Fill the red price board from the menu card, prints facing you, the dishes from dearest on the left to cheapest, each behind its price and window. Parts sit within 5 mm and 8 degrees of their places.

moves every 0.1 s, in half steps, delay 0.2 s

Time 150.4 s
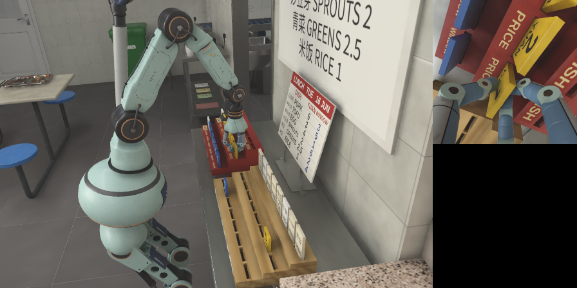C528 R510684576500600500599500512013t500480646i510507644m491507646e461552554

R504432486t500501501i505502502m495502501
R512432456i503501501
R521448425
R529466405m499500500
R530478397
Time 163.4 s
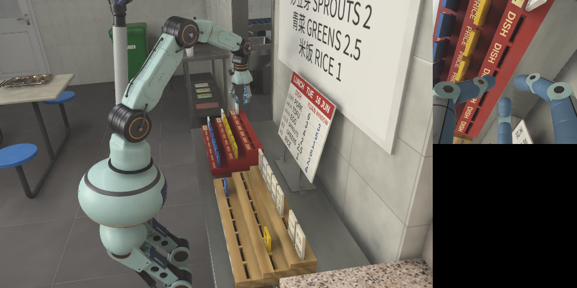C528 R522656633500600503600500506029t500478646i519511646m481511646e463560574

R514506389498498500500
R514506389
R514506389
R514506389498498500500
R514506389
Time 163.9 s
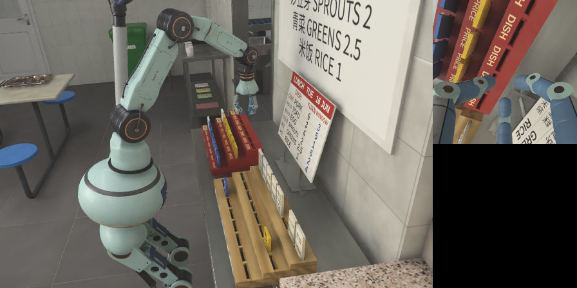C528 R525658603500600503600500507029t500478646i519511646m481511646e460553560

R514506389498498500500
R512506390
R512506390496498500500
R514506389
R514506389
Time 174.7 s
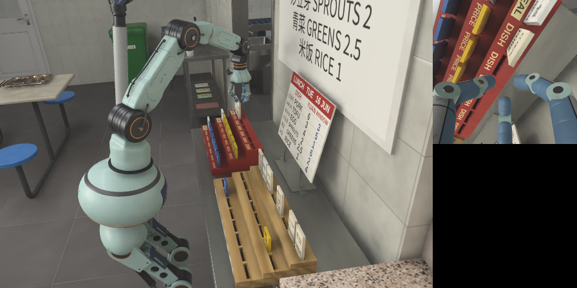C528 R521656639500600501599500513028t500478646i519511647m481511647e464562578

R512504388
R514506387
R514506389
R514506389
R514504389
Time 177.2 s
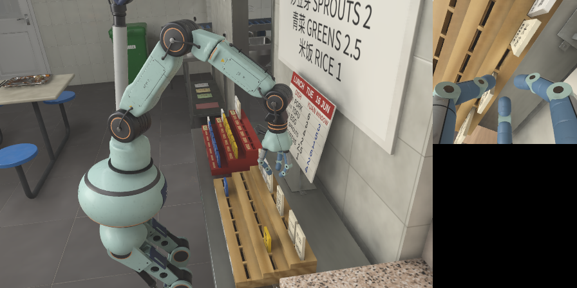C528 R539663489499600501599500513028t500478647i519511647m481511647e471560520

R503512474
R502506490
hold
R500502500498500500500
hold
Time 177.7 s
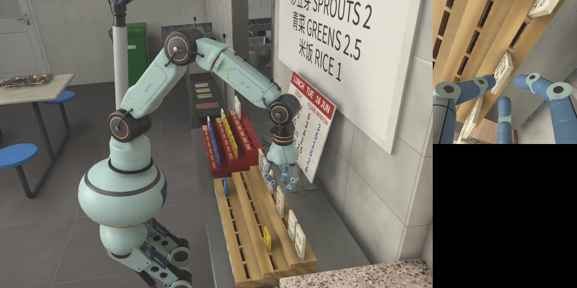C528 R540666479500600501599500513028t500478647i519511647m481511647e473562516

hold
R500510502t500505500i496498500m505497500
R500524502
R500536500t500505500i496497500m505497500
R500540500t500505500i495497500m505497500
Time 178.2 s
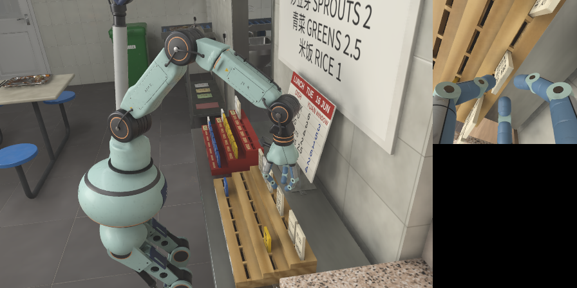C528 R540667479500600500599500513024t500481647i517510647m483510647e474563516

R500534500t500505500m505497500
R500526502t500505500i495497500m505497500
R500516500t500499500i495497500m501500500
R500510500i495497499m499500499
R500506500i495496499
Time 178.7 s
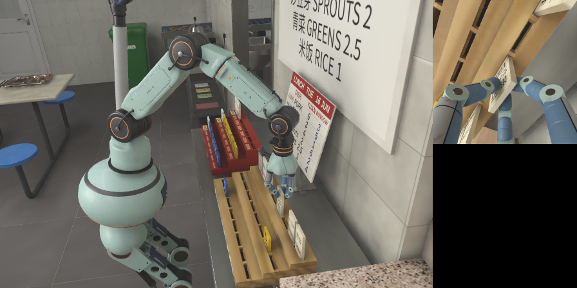C528 R540676479500600500599500513011t500486647i511507647m490507648e476566515

Ri495496499
hold
Rt500512495i488492492m512493493
Rt500522488i477486481m525486483
Rt500529481i470481469m530482473
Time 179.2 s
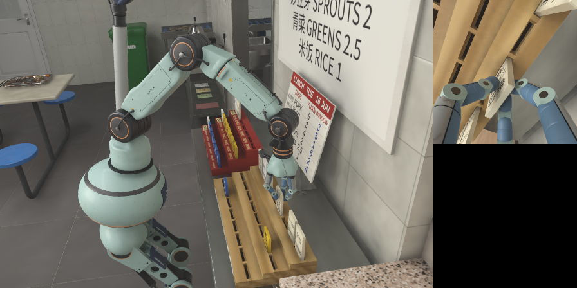C528 R540677479500600500599500513009t500484647i506505647m489507646e476566515

R500498500t500527482i471481471m528483475
R500486500m528483475
R500468500
R500440502i471481471
R498418506
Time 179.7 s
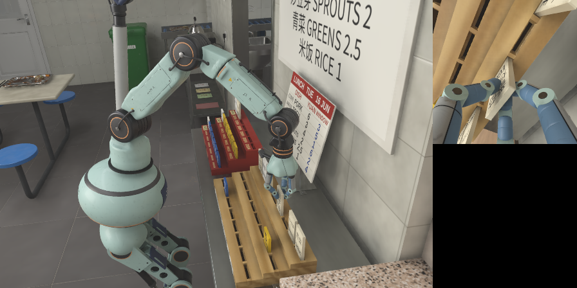C528 R540674479500600500599500513002t500487646i504504645m494505644e475565515

R495406522
R493404542
R492420568500500500500
R489442588
R487466600
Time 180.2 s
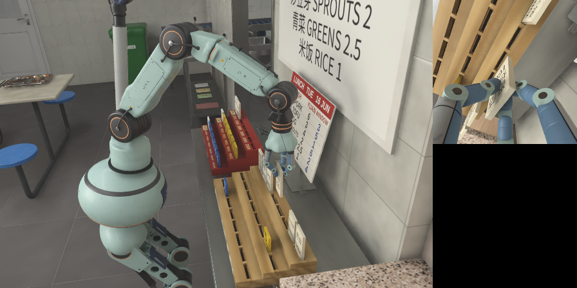C528 R539652486500600500599500512002t500487646i504505645m494505644e466555523

R488482606
R488494608
R488500610
R486504611
R486504609
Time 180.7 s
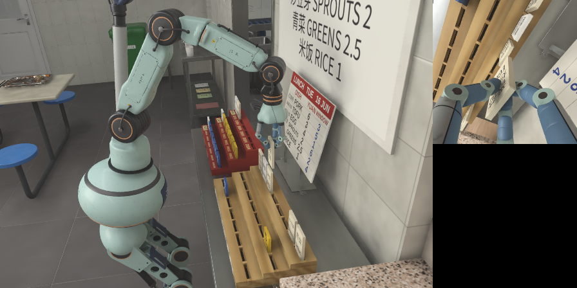C528 R536646514500600499599500512002t500487646i504505645m494505644e457549534

R486504609
R486502609
R488504610
R488504608
R488504608
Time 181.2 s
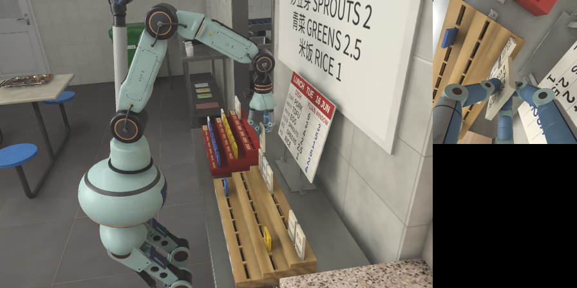C528 R532647543500600499599500512002t500487646i504505645m494505644e453547542

R488502608
R488502608
R486504611
R486504611
R488502606
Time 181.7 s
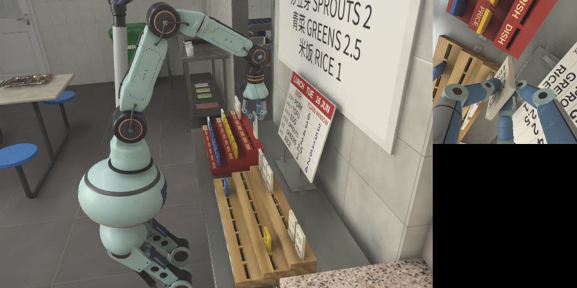C528 R529648573500600499599500512002t500487646i504505645m494505644e454548550

R488504606
R486504611
R486504609
R486504609
R488506608
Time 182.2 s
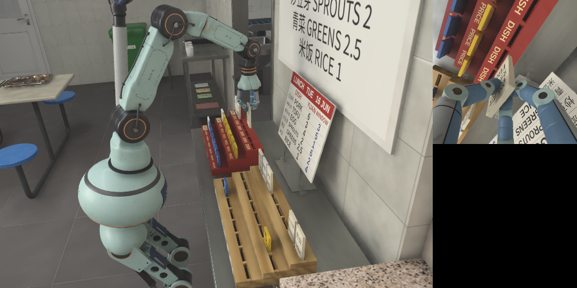C528 R525649603500600499599500512002t500487646i504505645m494505644e458552561

R488510608
R486520607
R487530598504500500500
R491540576
R494548554502500500500
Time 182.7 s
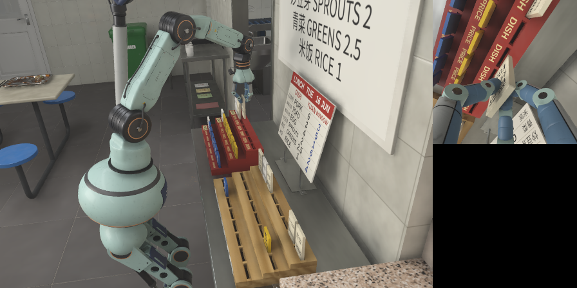C528 R522652632500600499599500512002t500487646i504505645m494505644e463561577

R497542528
R500528508
R500514498
R500504498
hold
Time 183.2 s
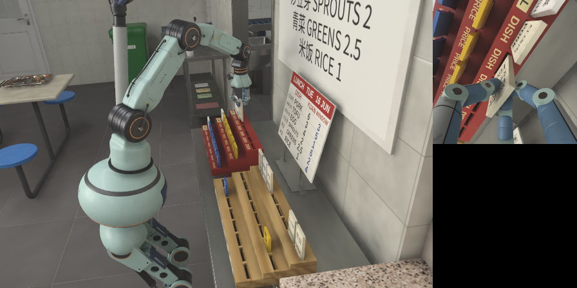C528 R520662642500600500599500512002t500487646i504505645m494505644e465566583

hold
hold
R500504500
R500506500
R502510498
R502510498
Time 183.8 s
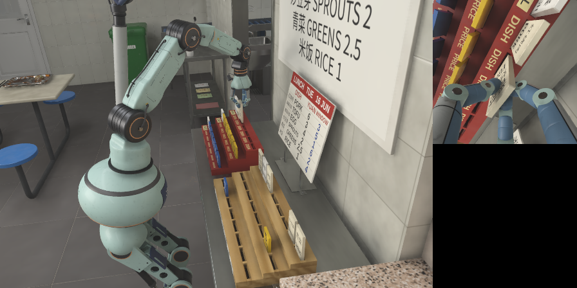C528 R520663642500600500599500512002t500487646i504505645m494505644e465566583

R500510500
R500510500
R500512500
R500512502
R500512502
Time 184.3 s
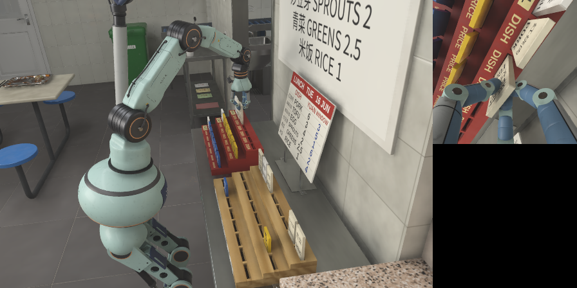C528 R521666641500600500599500512002t500487646i504505645m494505644e466567583

R500510502
R500510500
R500508500
hold
hold
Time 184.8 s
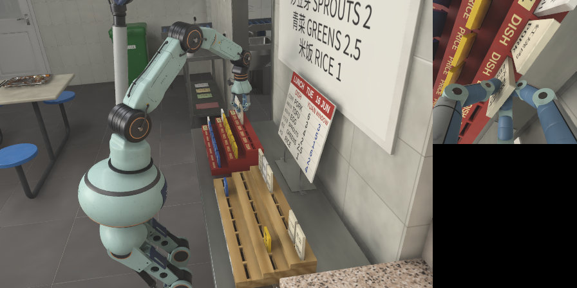C528 R521669642500600500599500512002t500487646i504505645m494505644e467569584

Rt500519489i478486481m520487484
Rt500506497i493495495m507496496
R500498500t500499500i501501500m499501500
R502494500t500497500i503501500m497502500
R502484500t500495500i505503500m495502500
R500470500t500490500i512505500m491504501
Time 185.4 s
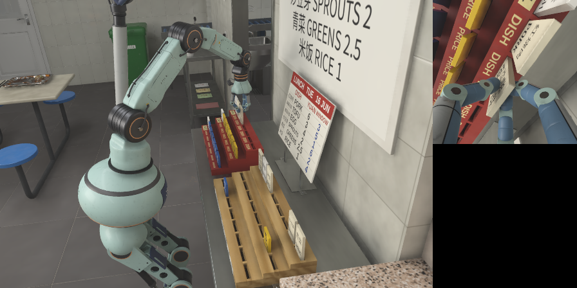C528 R521668642500600500599500512007t500484646i506506646m492506644e467568584

R498454496t500492500m491504502
R502446488t500498500i509503501m493503502
R505458462m496502501
R508478432
R511494408
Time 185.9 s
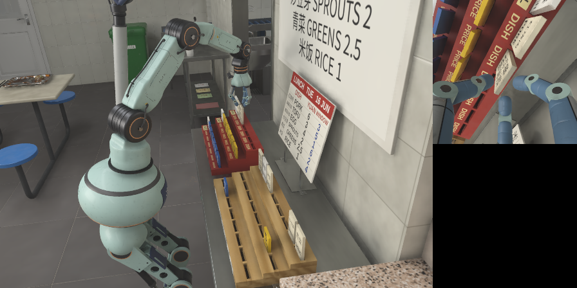C528 R521657638500600500599500512028t500477646i518511646m482511646e464563580

R512504398m499500500
R512508396
R512510394
R514510393
R514510393
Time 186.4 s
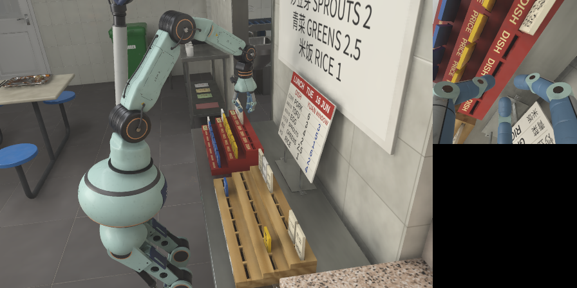C528 R524658611500600501599500512029t500477646i519511647m481511646e461555565

R512510396
R512508396
R512508394
R512510394
R512510394
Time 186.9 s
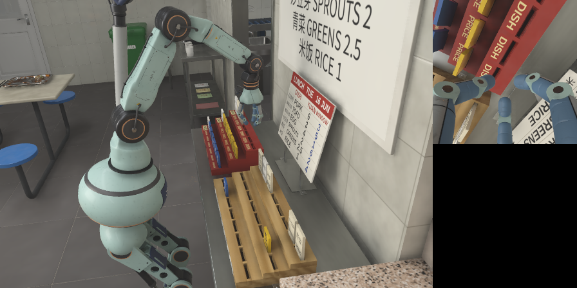C528 R528660582500600501599500512029t500477646i519511647m481511646e460551554

R514510393
R514510395
R513510400
R511510412
R507510428
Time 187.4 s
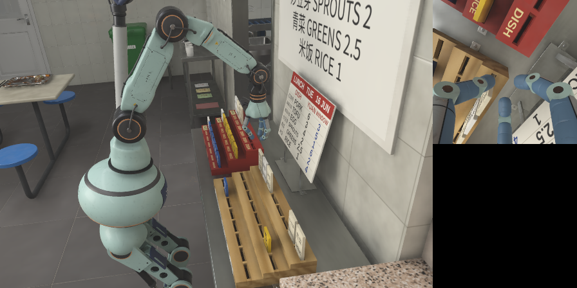C528 R531663554500600501599500512029t500477646i519511647m481511646e460550545

R504510454
R503510476
hold
R500502498498500500500
hold
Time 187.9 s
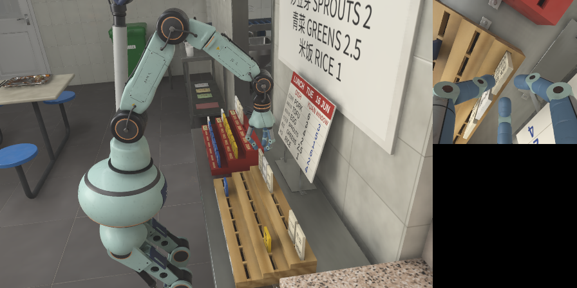C528 R532666543500600501599500512029t500477646i519511647m481511646e462551541

hold
R500512502t500504500i496497500m504498500
R500526502
R502536500t500504500i495497500m504498500
R502538500t500504500i495498500m504498500
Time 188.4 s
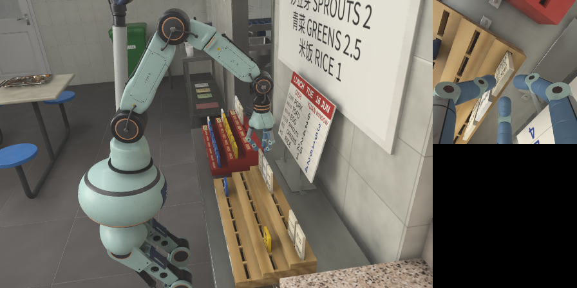C528 R532668543500600500599500512023t500480646i517509647m483510646e464552542

R500534500t500504500i495498500m504498500
R498526500t500504500i495497499m504498500
R498516500t500504500i495497499m504497500
R500508500t500499500i500499500m504497500
R500504500i501500500m504497500
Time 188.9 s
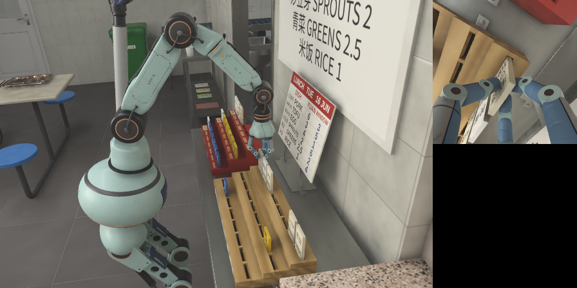C528 R532676543500600500599500512011t500485647i510506647m489507647e468555542

Rm505497500
R500502500m505497500
Rm505496499
Rt500511495i487492493m513492491
Rt500521489i475485482m523485480
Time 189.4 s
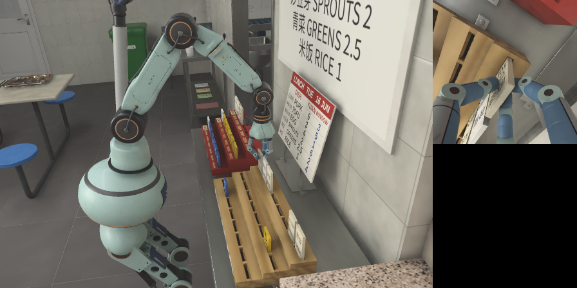C528 R532677543500600500599500512008t500483647i510506646m494504647e468555542

R500498500t500528482i469482472m530481469
R500488500t500526483i471483473m529482471
R500474500t500526484i471483474m530482471
R500452502
R498438510
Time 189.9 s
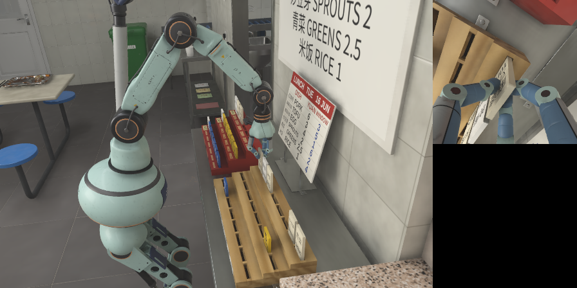C528 R532674543500600500599500512002t500486645i506504644m496504646e467554542

R495440536
R492456564
R489474586
R489486598
R488492602
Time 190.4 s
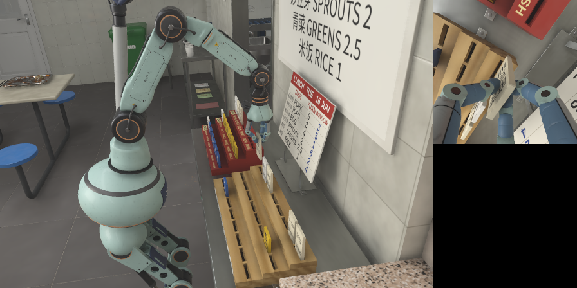C528 R531661555500600500599500512002t500486645i506504644m496504646e459550545

R488494604
R488494602
R488494602
R487494600
R486496605
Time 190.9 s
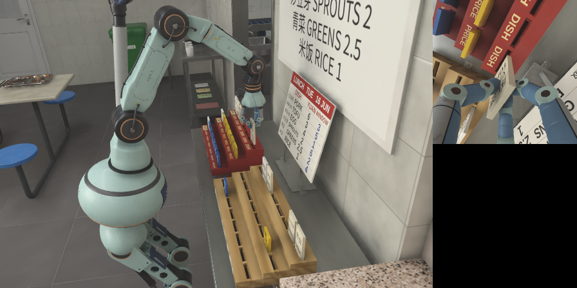C528 R528659583500600499599500512002t500486645i506504644m496504646e459551554

R488496602
R488494602
R487498600
R487502598
R491508584
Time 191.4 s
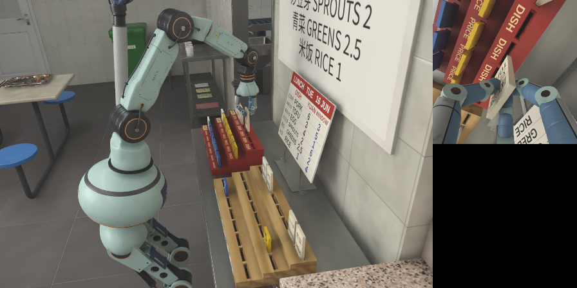C528 R524658611500600499599500512002t500486645i506504644m496504646e462555566

R492512566
R495516538
R497518516
R500510504
R500504500502500500500
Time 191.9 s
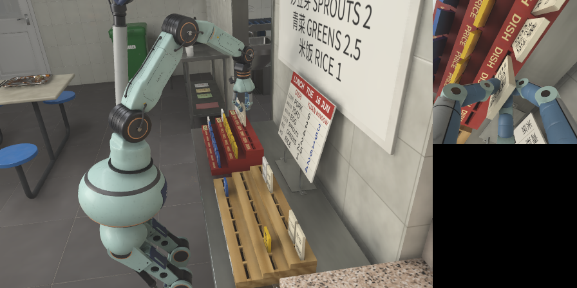C528 R522662626500600499599500512002t500486645i506504644m496504646e464560574

hold
hold
hold
R502504500
R502508500
R502512500
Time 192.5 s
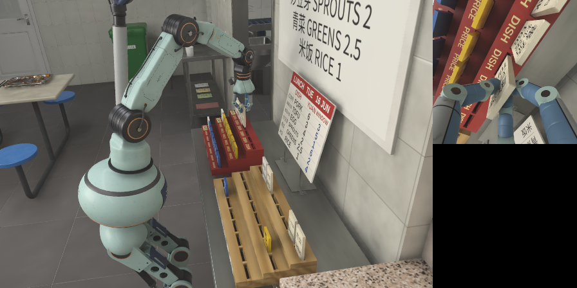C528 R522663626500600500599500512002t500486645i506504644m496504646e464560574

R500512500
R500512500
R500510500
R500510498
R500510498
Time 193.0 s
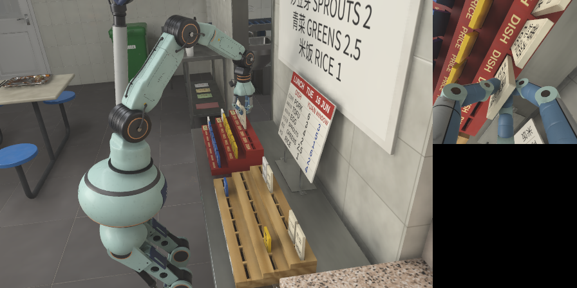C528 R523665626500600500599500512002t500486645i506504644m496504646e465562575

R500512500
R500512500
R502512500
R502510500
R500508500
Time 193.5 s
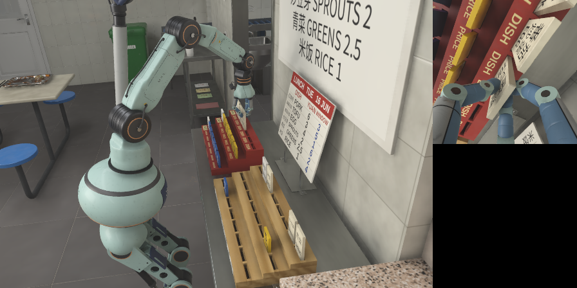C528 R523668626500600500599500512002t500486645i506504644m496504646e466563575

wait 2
Rm529481471
hold
Rt500514493i484491489m517489488
R500500500t500501500i499500500m501500500
R500498500t500498500i502501500m498501500
R500498500t500496499i503501499m497502499
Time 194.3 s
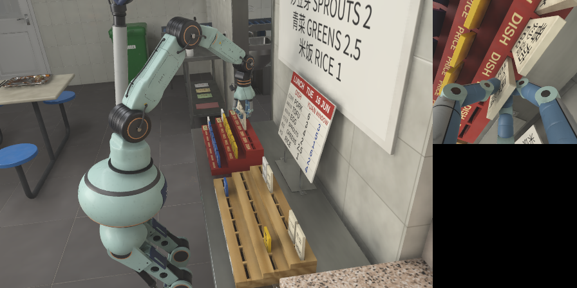C528 R523670626500600500599500512003t500486646i507504645m496504646e466563575

R500490500t500491500i509504500m488506500
R500478500t500490500i509505501m488506500
R500462498t500495501i508504502m490504501
R502444494t500501500i505503501
R503442474t500503501m497501501
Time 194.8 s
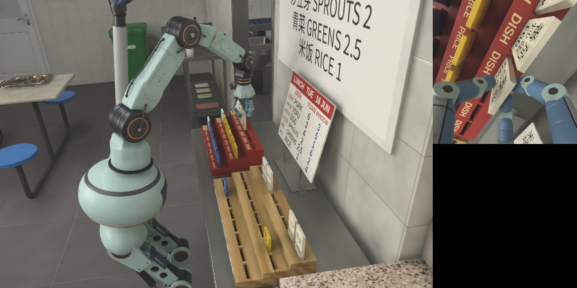C528 R523666626500600500599500512025t500475646i516509645m485510646e465561574

R506458442m498500500
R511478416
R515488399
R514496393
R512502394
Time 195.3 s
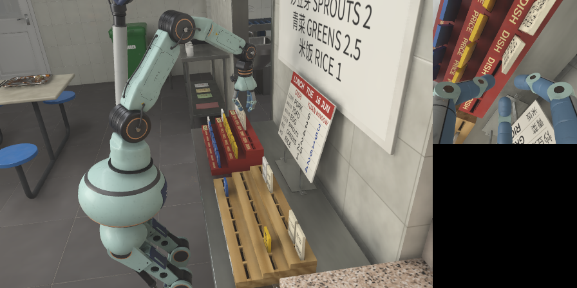C528 R524655612500600501599500512029t500477647i519511646m481511647e461554564

R512504394
R512504394
R512506392
R514506391
R514506393
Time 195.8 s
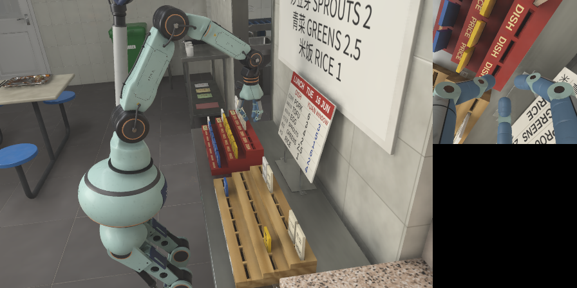C528 R528656583500600501599500512029t500477647i519511646m481511647e458550552

R514506393
R512504394
R512504392
R514506391
R514506393
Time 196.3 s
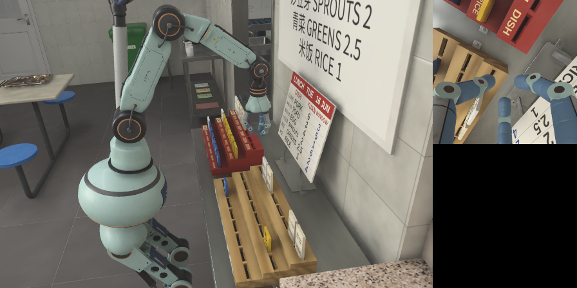C528 R531657554500600501599500512029t500477647i519511646m481511647e458549544

R512506394
R512506394
R514504393
R514504393
R512506392
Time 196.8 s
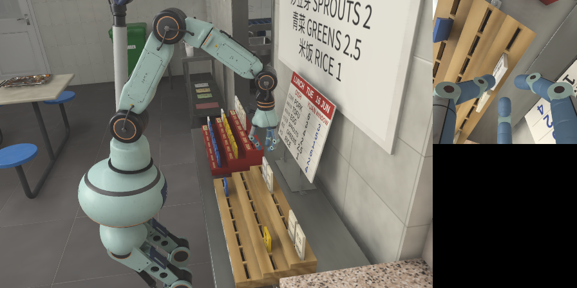C528 R535659524499600501599500512029t500477647i519511646m481511647e462551535

R512506392
R514506391
R514506391496500498500
R512506394
R512504394498500500500
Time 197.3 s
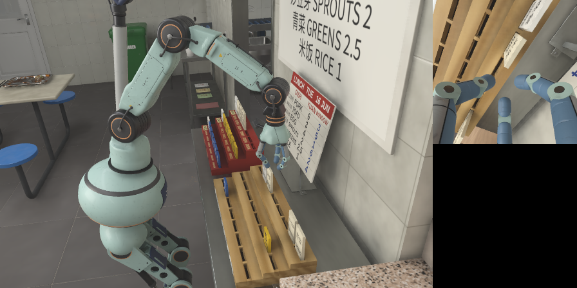C528 R538660495500600501599500512029t500477647i519511646m481511647e468557523

R514504393
R514506393
R512506392
R512506394
R514506391
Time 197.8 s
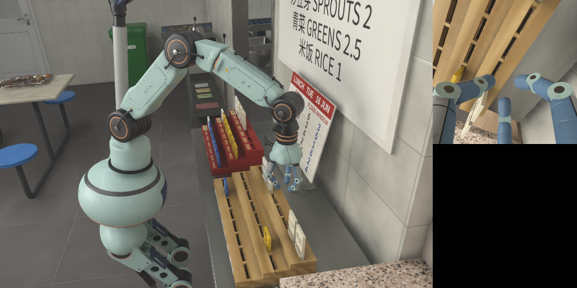C528 R542662466499600501599500512029t500477647i519511646m481511647e475568508

R514508393
R513510404
R509510418
R506510440
R505512466
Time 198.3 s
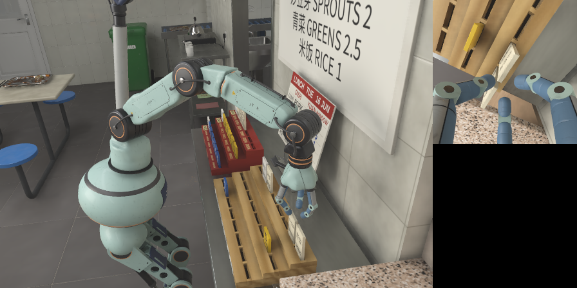C528 R545664438499600501599501512029t500477647i519511646m481511647e480586491

R504508486
R502504496
hold
hold
hold
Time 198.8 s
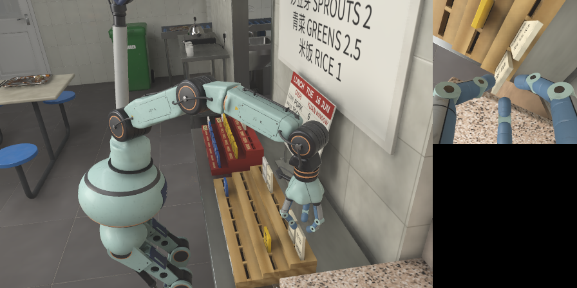C528 R546666432500600500599500512029t500477647i519511646m481511647e481591488

R500512500t500506499i497498500m504498500
R500524500
R500534500t500505500i497498500m504498500
R500538500t500504500i496498500m504498500
R500536500t500504500i496498500m504498500
R500526500t500505500i496498500m504498500
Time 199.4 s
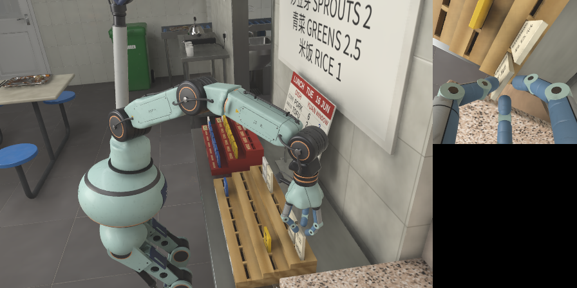C528 R546671432500600500599500512020t500484646i516509646m484509647e482593488

R500516500t500500501i496498500m504497500
R500510500t500499500i496497500m500499500
Ri496497500m499500500
Ri496497500
Ri496496500
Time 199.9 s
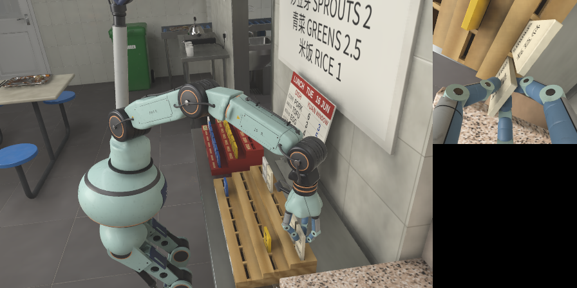C528 R546676432500600500599500512012t500485647i510507647m488507647e482594488

Ri495496500
Ri496497499m501499499
Rt500512494i486491490m514492492
Rt500522488i475485479m526485482
R500488500t500529482i470480470m530482475
